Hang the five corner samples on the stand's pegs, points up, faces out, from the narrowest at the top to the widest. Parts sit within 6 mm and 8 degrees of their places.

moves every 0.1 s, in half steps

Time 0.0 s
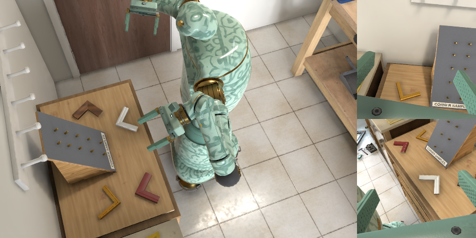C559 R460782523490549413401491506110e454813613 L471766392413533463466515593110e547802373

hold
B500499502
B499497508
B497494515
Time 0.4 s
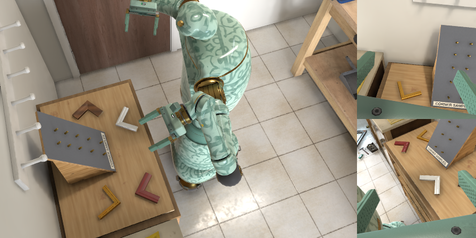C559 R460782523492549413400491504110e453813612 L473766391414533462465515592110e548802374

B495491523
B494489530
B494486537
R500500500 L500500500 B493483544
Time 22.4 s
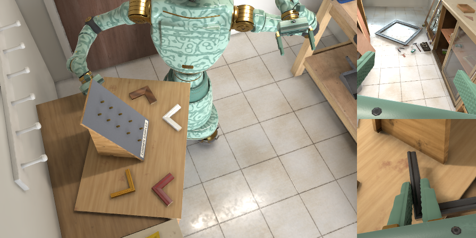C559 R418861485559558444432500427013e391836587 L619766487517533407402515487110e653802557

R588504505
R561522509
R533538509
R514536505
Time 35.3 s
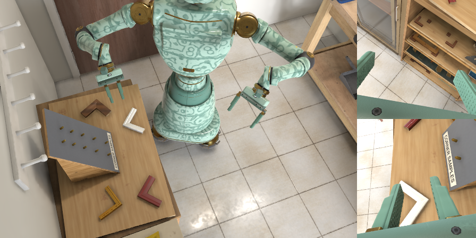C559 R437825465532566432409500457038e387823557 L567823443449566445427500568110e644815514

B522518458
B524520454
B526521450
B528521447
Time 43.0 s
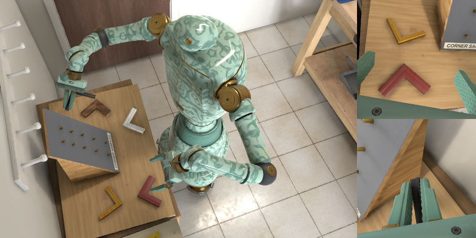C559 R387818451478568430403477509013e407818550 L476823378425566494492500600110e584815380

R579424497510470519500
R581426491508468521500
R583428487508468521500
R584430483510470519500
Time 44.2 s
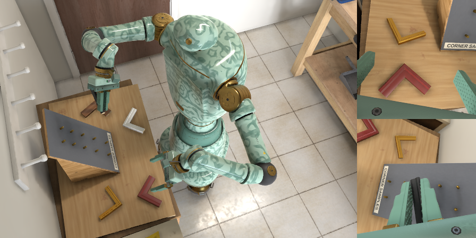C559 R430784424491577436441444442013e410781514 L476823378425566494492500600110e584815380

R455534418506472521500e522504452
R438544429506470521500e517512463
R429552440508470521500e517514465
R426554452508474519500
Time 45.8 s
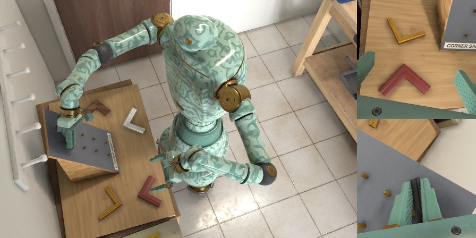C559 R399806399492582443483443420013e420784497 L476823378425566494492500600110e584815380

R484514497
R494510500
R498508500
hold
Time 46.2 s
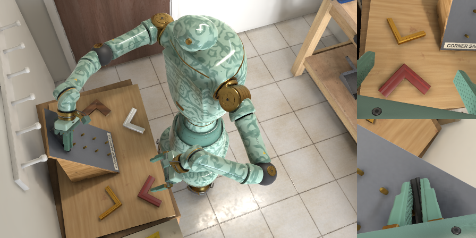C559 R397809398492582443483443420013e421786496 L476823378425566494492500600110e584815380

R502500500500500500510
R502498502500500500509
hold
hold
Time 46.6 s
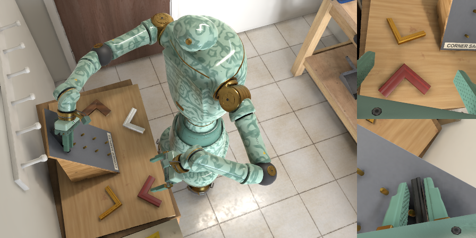C559 R397809398492582443483443420022e420786496 L476823378425566494492500600110e584815380

hold
hold
R512490503 L488506495500496498460
R523482512500502498500 L473514488500488498460
R531478535497508494500 L450528478502478496460
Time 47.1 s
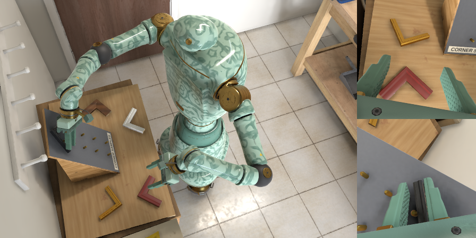C559 R400807399492582443483443420022e419785497 L473825377426567491488500599070e580817379

R533482559495516488538 L430538468503470492477
R521496582494522481500e451534580 L419544463503466490500
R508508595492526479500e454548591 L415546461503464492500
R500516600492528479500 L413548461503464492500e400504502
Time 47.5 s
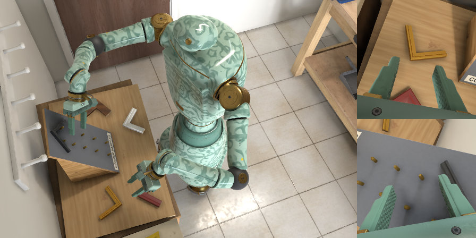C559 R404806418492579439461442429060e409792514 L454836367436573475461498592047e559823378

R494520600492528477500 L417548463503464492500e404480498
R490526597492528477500 L421546463503464492500e408470500
R488526597492528477500 L427542464503466492500e411466507
R488526597492526477500 L446530473502474494500e431470508
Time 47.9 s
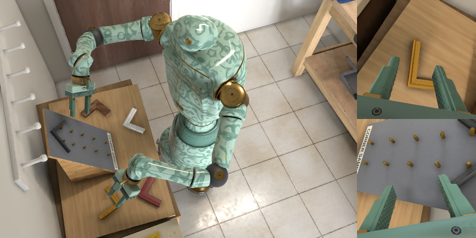C559 R402811440491576436438446444060e404802536 L437847359449577462439500580047e538818379

R488528597492526477500 L467518485500484498500e457478506
R486528595492528477500 L487508493
R484528595492528477500 L496500498500498500500
R484530595492528479500
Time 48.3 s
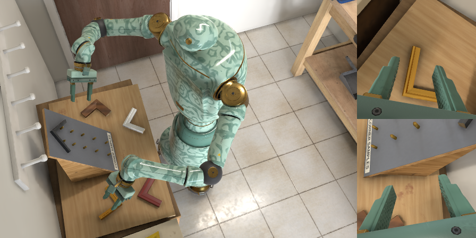C559 R399817461490573433419454463060e406810558 L434848358452578459435500576047e532815380

R482530595492528479500
R482528591492526479500
R485526583492524481500
R489518561495518486500 L502500500
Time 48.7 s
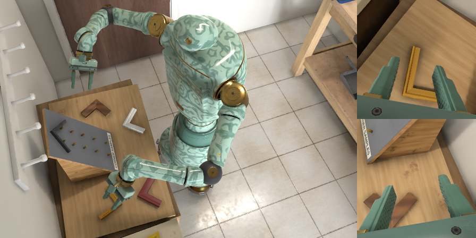C559 R395823478487571430409464481060e415811582 L434848358452578459435500576047e532815380

R493512538497510492500
R497506518498504496500
hold
hold
hold
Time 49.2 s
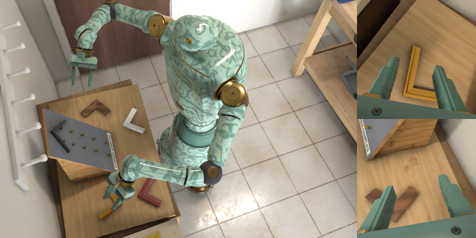C559 R394825483487570430406468485060e418809588 L434848358452578459435500576047e532815380

L491514493e492498501
L479534484e484496505
L468554477500502500500e473498510
L462568473e462498517
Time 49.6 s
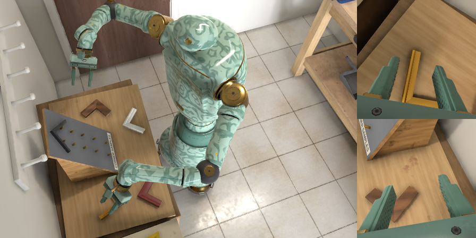C559 R394825483487570430406468485060e418809588 L430856355452578460436500577047e529814381

L466566475e462498517
L475556482e470506518
L487540489
L494522496
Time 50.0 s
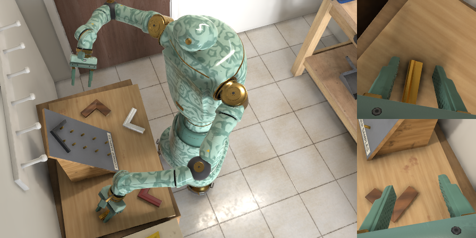C559 R394825483487570430406468485060e418809588 L424868350452578460436500577047e522815384

L498510500
hold
hold
L502498500500502500460
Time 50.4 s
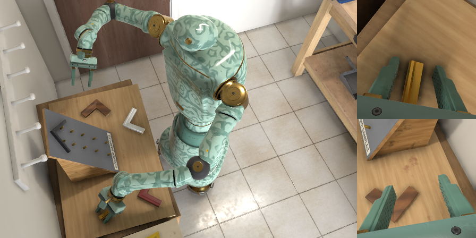C559 R394825483487570430406468485060e418809588 L424870350452578460436500577047e521816385

L502498500500500500460
L500498500500500500464
L500500502
hold
hold
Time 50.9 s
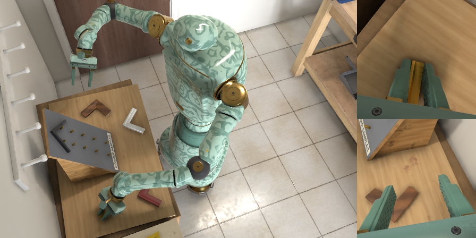C559 R394825483487570430406468485060e418809588 L424870350451578460437500577018e521816385

L502484500
L502468502498502500500
L501456506494512500500
L501454510488524499500
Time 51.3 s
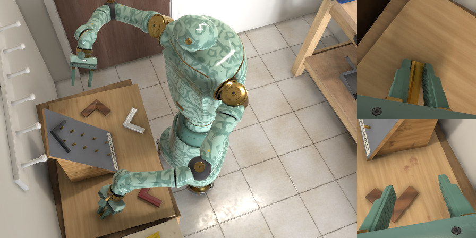C559 R394825483487570430406468485060e418809588 L424864351450577460440502580018e523814383

L501454514484532499500
L502456522482534499500
L502456528482534499500
L503458530482534499500
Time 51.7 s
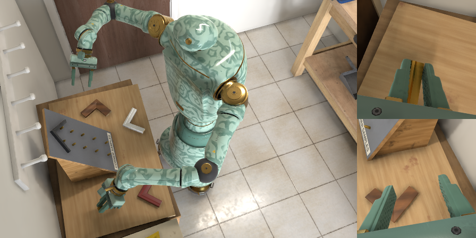C559 R394825483487570430406468485060e418809588 L424855354443573463458513590018e528809380

L503460532484532499500
L501462536484532499500
L501466538482534499500
L501466540482534499500
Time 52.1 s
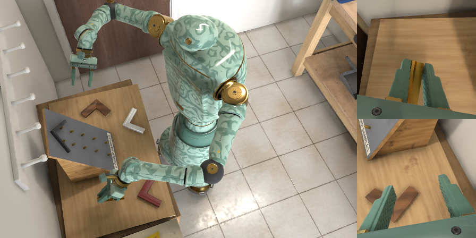C559 R394825483487570430406468485060e418809588 L424846363434569470486527595018e533806377

L503466540484534499500
L501468542484534499500
L499470542482532499500
L499470542482532499500
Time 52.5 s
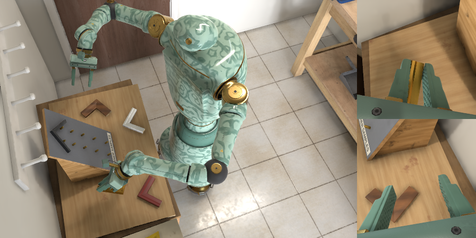C559 R394825483487570430406468485060e418809588 L424839372428566478510540591018e536802376

L498470544484534499500
L498472544484534499500
L498472544482532499500
L496472546482532497500
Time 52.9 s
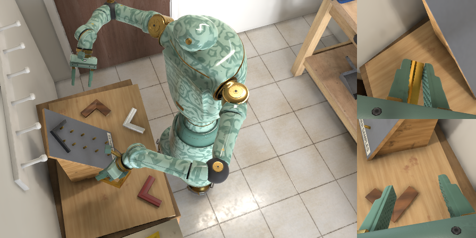C559 R394825483487570430406468485060e418809588 L423832382425565488532552579018e536798375

L494472546482534497500
L494474546484534499500e492474501
L494474546484534499500
L494476546482534499500
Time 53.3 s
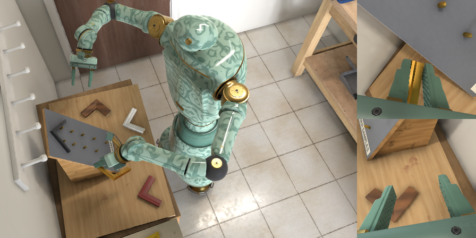C559 R394825483487570430406468485060e418810588 L422827392425566499552560561018e534793376

L492476546482534499500
L492476546484532499500
L490476545484532499500
L490478545482534499500
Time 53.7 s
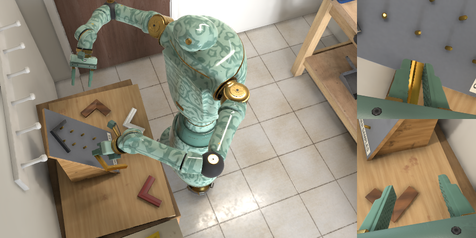C559 R394825483487570430406468485060e418810588 L420822402426567509565566537018e530789377

L488478545482534499500
L488480545484532499500
L486478545484532499500
L486478545482534499500
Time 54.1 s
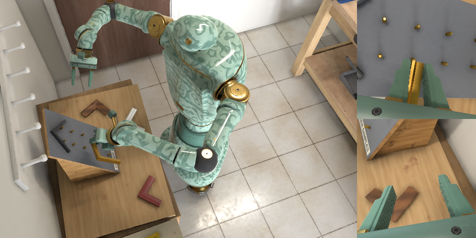C559 R394825483487570430406468485060e418810588 L417818410430569517572568514018e524785380

L484480543482534499500
L483482541482534499500
L479482540482534499500
L477482540482532499500
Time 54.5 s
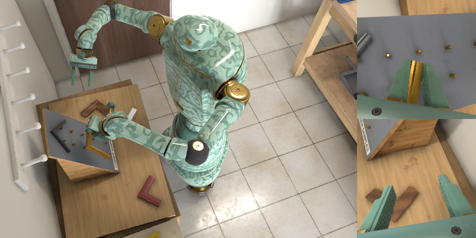C559 R394825483487570430406468485060e418810588 L413814420437574525573567485018e515780386

L477484540482532499500
L473488536482532499500
L469492530484532501500
L468498523486530501500
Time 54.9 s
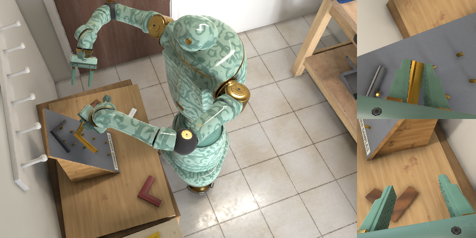C559 R394825483487570430406468485060e418810588 L406811429446579530565562456018e505777394

L475502514488522499500
L486504505492514499500
L494502501
hold
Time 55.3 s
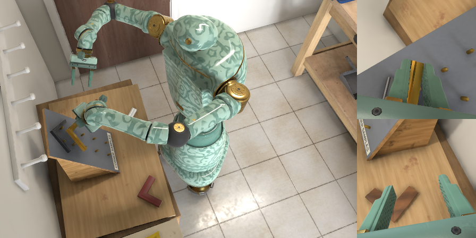C559 R394825483487570430406468485060e418810588 L402812431450581531560558445018e500777400

hold
L502498500
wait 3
L502496500
hold
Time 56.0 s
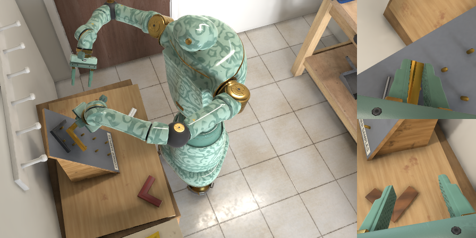C559 R394825483487570430406468485060e418810588 L402811431450581531560558445018e500777400

hold
hold
L490506499498502500500
L480514500
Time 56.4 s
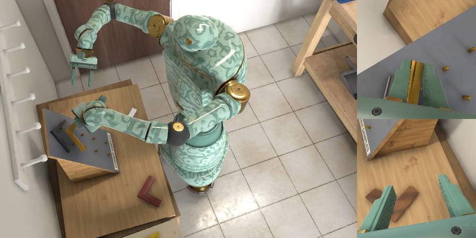C559 R394825483487570430406468485060e418810588 L401812430450581531560558444018e499777401

L472520498498500500500
L470522494498500502500
L476518494
L484514497
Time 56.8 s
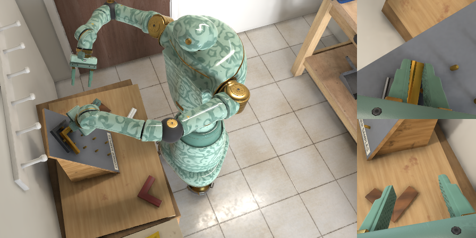C559 R394825483487570430406468485060e418810588 L395816429450581531559558444018e494780406

L492510499
L498508500
hold
L502500498500500500510
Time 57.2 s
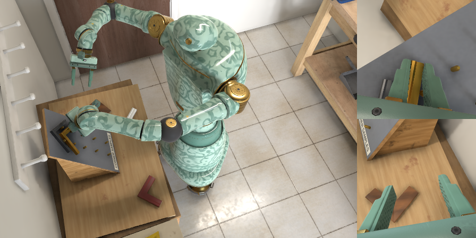C559 R394825483487570430406468485060e418810588 L394818429450581530559557443018e493781407

L500500500500500500509
hold
hold
L502498500
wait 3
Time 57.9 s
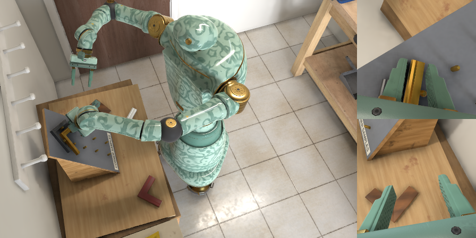C559 R394825483487570430406468485060e418810588 L394818429450581530559557443027e493781407

R510504495502496498492 L514490503
R521510490502488496500 L530480504502498500500
R538516481504480494500 L556476497506492499500
R554522474507472493500 L582478485512482497533
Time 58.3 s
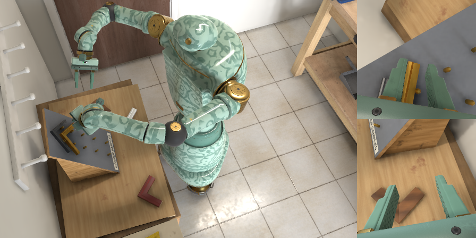C559 R397826481493571430407470479052e417811585 L398816430449581530560558445027e499779400

R563526467507466493500 L593486468518476498500
R563528467507464493500 L596496454520474498500
R565528469507464491500 L595504448520472498500
R565528469507464491500 L593508446520470496500
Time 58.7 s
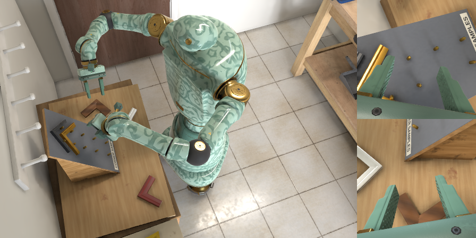C559 R412833474518575436415479451052e413817576 L421814420443577530570564469060e521780382

R565528469509464491500 L591512443522472496500
R563528471509466491500 L589514439522472496500
R563528471507466491500 L590514437520472496500
R563528471507464491500 L589516439520472496500
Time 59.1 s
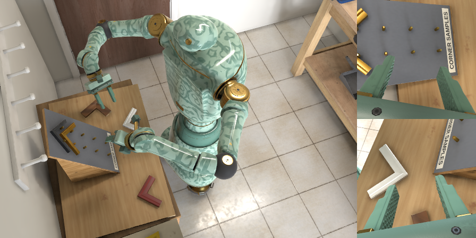C559 R426840467539576448430488429052e411821564 L441816407438573529575566495060e544786374

R563526471507464491500 L587516439522470498500
R560526473507466491500 L586516437522470498500
R558526475507466493500 L586518437520472496500e606514507
R554524476507468493500 L583518439520472496500e601510514
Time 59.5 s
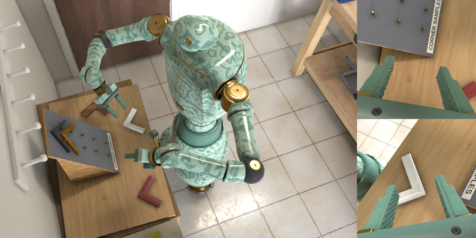C559 R440846461556575466452496413052e409824550 L460820393433569526574563523060e569790373

R540516483504478494500 L581518439520472498500e595512520
R525510490502486496500 L575516442518474498500e582510523
R510504497 L556510458514482497500
R502500500500498500500 L534506475508490499500
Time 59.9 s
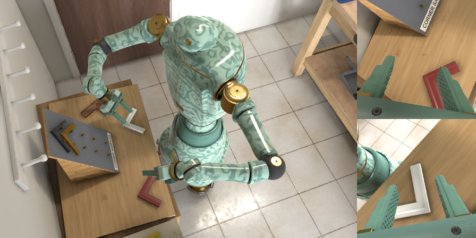C559 R446849458562574475463500407052e410825542 L475823382429567523569558543060e586793378

L515502489
R500498500 L504500496500498500500
hold
hold
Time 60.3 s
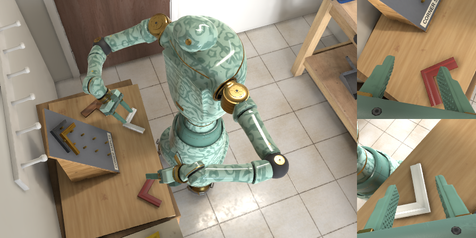C559 R446849458562574475463500407052e410825542 L478824380429567522567557547060e589793379

hold
hold
L500500502
hold
L500500502
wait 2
R510510497
